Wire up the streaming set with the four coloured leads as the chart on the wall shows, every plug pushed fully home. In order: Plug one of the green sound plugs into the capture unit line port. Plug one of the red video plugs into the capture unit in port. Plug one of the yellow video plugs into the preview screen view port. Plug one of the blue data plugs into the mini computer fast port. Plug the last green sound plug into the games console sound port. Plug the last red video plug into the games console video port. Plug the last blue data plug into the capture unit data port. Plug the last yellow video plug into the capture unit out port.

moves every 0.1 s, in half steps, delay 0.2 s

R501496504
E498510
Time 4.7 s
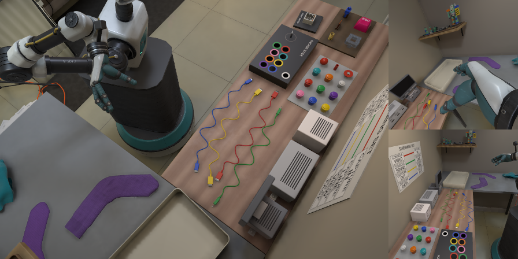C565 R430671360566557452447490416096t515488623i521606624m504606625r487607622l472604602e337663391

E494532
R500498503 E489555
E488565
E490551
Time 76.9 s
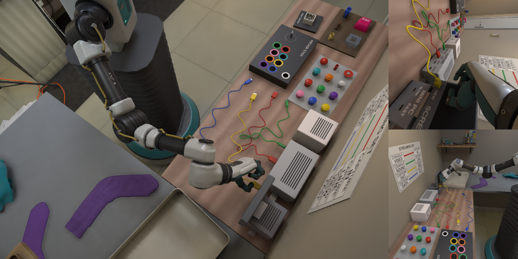C565 R534717299562566457557500582014t517527606i518567608m507544574r490540566l478539560e431697346

R465514520501520502500
R456516525503526500500
R444524533504534502500
R439524540505538503500
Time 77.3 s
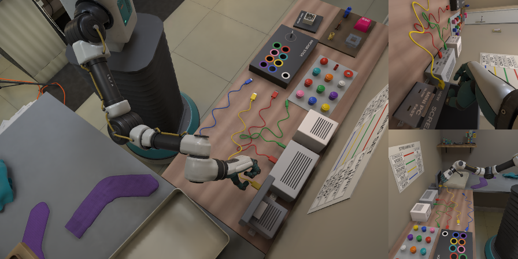C565 R529720301556567451566500575015t517526606i518567608m507544574r490540566l478539560e421702346

R438524541505540503500
R438522541506540500500
R436520540506540500500
R438518538506540500500
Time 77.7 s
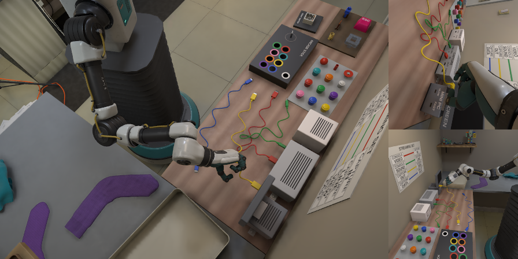C565 R516725308541570441583498555015t517526606i518567608m507544574r490540566l478539560e405708348

R437518537505542503500
R438520536505542503500
R437526537505542503500
R438532536505542503500
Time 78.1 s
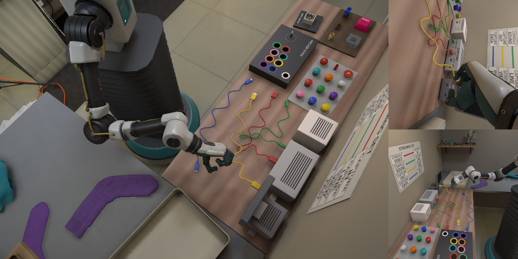C565 R503729315523572435595498531015t517526606i518567608m507544574r490540566l478539560e395713354

R438540536505542503500
R440544534504540502500
R445546532504536502500
R453544528504532502500
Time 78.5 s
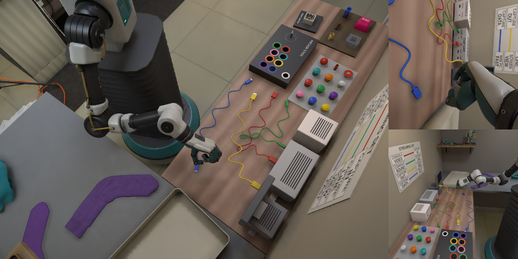C565 R491737321504575434600498504015t517526606i518567608m507544574r490540566l478539560e391721366

R466534522503524503500
R476524515501516502500
R488512508
hold
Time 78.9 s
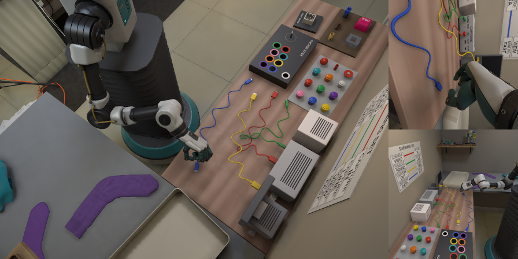C565 R483744326492576436599499486015t517526606i518567608m507544574r490540566l478539560e389726376

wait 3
R501496502
R503496500
hold
hold
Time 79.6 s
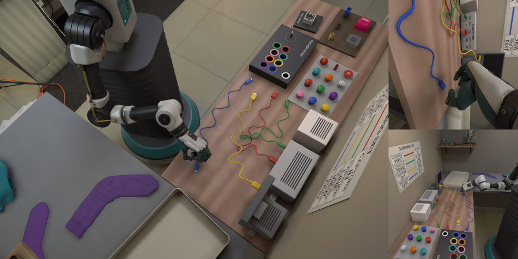C565 R482745326491577436599499485015t517526606i518567608m507544574r490540566l478539560e388727377

hold
R500508497
R499520493
R499530490501502502500
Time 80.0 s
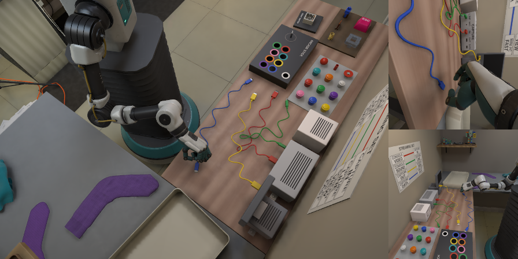C565 R483746325491577436599499486015t517526606i518567608m507544574r490540566l478539560e389727377

R498530491
R499528493
R499524496
R499520498
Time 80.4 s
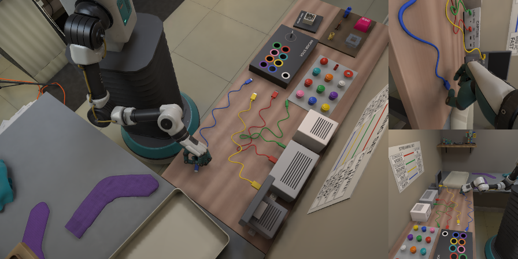C565 R482752323490577437599500485015t517526606i518567608m507544574r490540566l478539560e388727377

R500518500
hold
hold
R500502503
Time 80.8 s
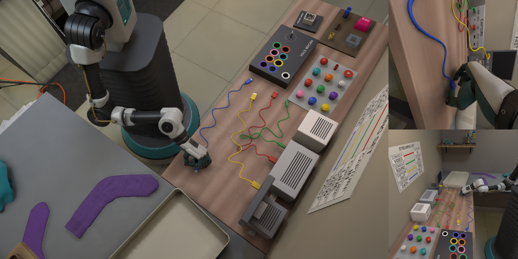C565 R482755323490577437599500485014t517526606i517567607m507544574r490540566l478539560e388727378

Rt500505501i500496501
hold
Rt501504500i501495500
Rt501502500i501495500
Rt501502500i501495500
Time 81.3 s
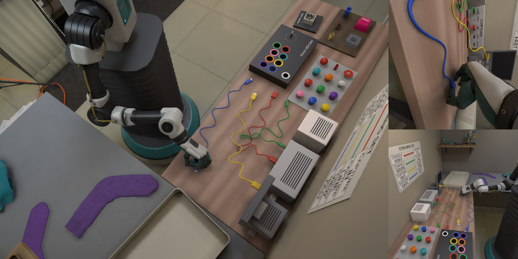C565 R482755323491577437599499485010t517530607i517565608m507544574r490540566l478539560e388727378

Rt500498500i500495500
Rt500497500i500495500
Rt500500499i500499499
Rt501505498i501496498m500500498r500500499l501500499
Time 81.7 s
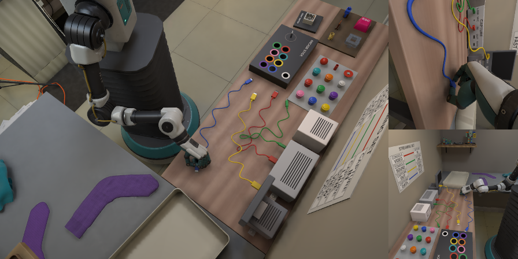C565 R482755323491577437599499485007t517530606i518560608m507544574r490540566l478539560e388727378

Rt501509497i501493497m500500497r500500497l501500497
Rt501509497i501492497m500500497
Ri502491496m500500497r500500497l501500497
Rt501509497m500500497r500500497l501500497
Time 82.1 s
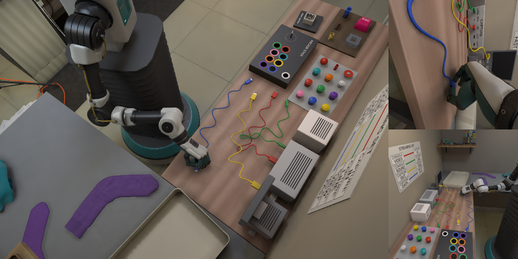C565 R482755323491577437599499485005t517532606i518559607m507544572r490540564l479539558e388727378

Rm500500497
Rm500500497r500500497l500500498
R498500501t501510495i502488494m500500497l500500498
R498488501t502515492i503484491m500500497r500501497l500501498
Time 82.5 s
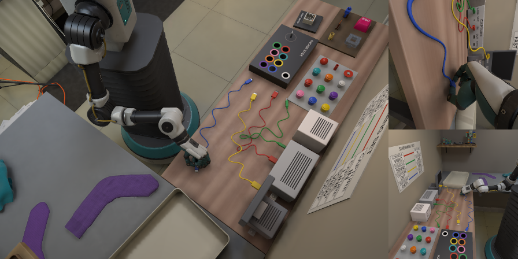C565 R482755323491577437599499485004t517533606i519560607m507544568r491540560l479539555e388727378

R500472503498498501500m500500497
R507448502498494501500r499501498l500501499
R515432502500488500500t500510495i502489494m500501498r499501499l500501499
R527422503500476500500t500507497i502491496r499501499
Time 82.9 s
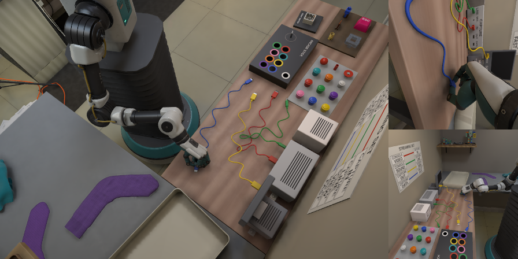C565 R482752323491577436599500485004t518533606i518559608m507544564r491541557l479540552e388726376

R536426505500468500500t500507496r500501499l500501499
R541434504500466500500r500502499
R538444504501470502500
R527456503501476502500
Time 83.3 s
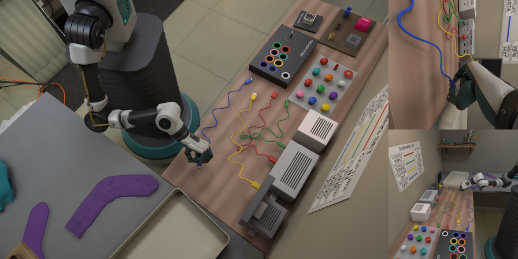C565 R487740323499577436600500499005t518533607i519559608m507545563r490542556l478541551e389722368

R518468503500484500500
R510482502
R504492502502496499500
R500498503
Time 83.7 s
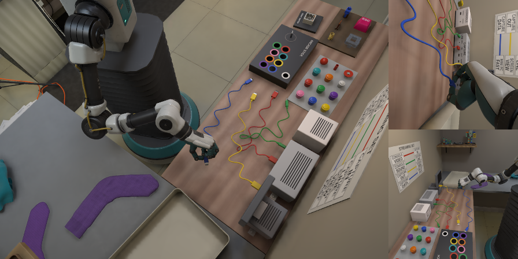C565 R494731323510577437599501516005t518533607i519559608m507545563r490543556l478542551e391716359

hold
hold
B503499495
B512496481
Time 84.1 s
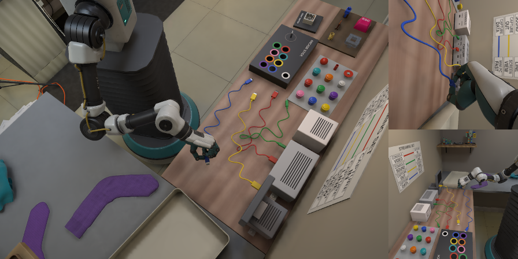C565 R494731323511577438598500517005t518533607i519559608m507545563r490543556l478542551e390715357

B523493463
B533490447
B537488441
B536488442
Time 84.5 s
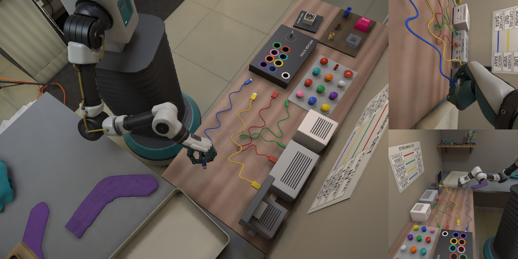C565 R489731314507577437599500510005t518533607i519559608m507545563r490543556l478542551e389716355

R500496503 B529490453
B517494472
hold
hold
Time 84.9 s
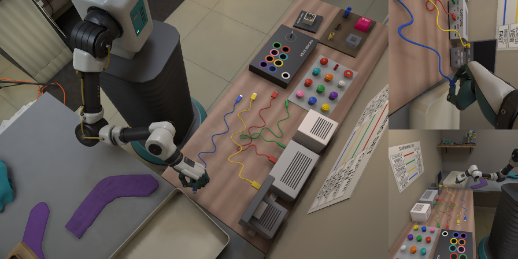C565 R481732294497578437600500495005t518533607i519559608m507545563r490543556l478542551e386715351

hold
hold
hold
hold
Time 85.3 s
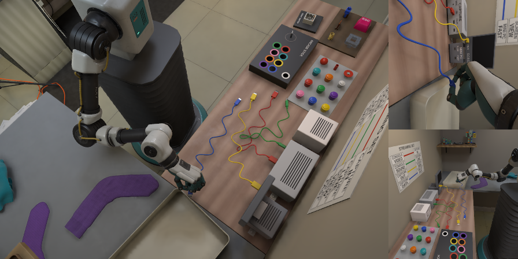C565 R479731295497577436600500495005t518533607i519559608m507545563r490543556l478542551e386715351

hold
hold
hold
R506496502500494500500
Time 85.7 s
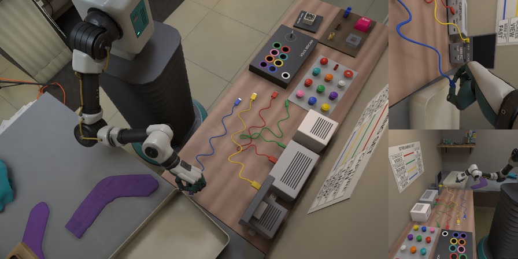C565 R479731294496577437600500495005t518533607i519559608m507545563r490543556l478542551e386716351

R513496499500488500500
R524496498500480500500
R532496496500472500500
R541496495500466500500
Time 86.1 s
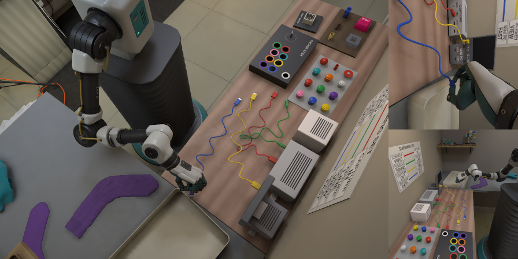C565 R481731294500577437600500500005t518533607i519559608m507545563r490543556l478542551e386714349

R545496493500460500500i501490494
R547496492501458498500t500509496i502488493
R547494489501458498500t500511495i503487492
R547496489501458498500t500513493i503485490
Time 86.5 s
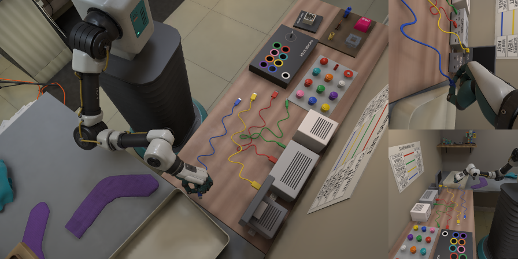C565 R489731293514577438597501523005t518533607i518559608m507545563r490543556l478542551e390712345

R546498491502458501500t501515492
R547500492500458500500t503517491i498484489
R547504492500458500500t503516491
R547510492500458500500
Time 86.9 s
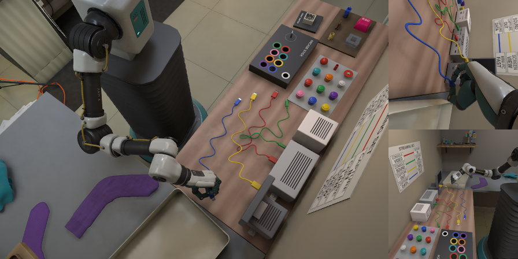C565 R499731290530578445587500549004t516533607i520559608m507545563r490543556l478542551e398710340

R546514491500458500500i503483488
R543516492500462500500
R536516491500468500500t501515492i503485490
R526514494500476500500t500511494i501488492m500500499
